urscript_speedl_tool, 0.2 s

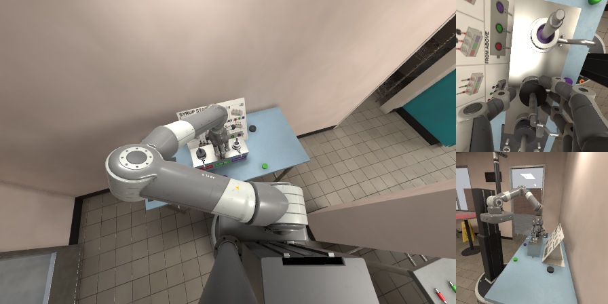R -53 781 429, 0 100 0, 41 0 -91, 65, tips 0 -43 176, 30 21 176, 0 45 178, -30 30 180. Base. Head 0 63. Camera 944, 0 89 45, 100 0 0

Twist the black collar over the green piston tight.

speedl(in_tool([0.000, -0.003, 0.000, 0.01, 0.00, 0.00]), a=5)
rq_move(136)
set_thumb([0.000, 0.020, 0.000])
set_index([0.000, 0.053, 0.000])
set_middle([0.000, -0.020, 0.000])
set_ring([0.000, 0.015, -0.001])
set_base([-0.001, 0.000, 0.00])
set_head([0.00, 0.00])
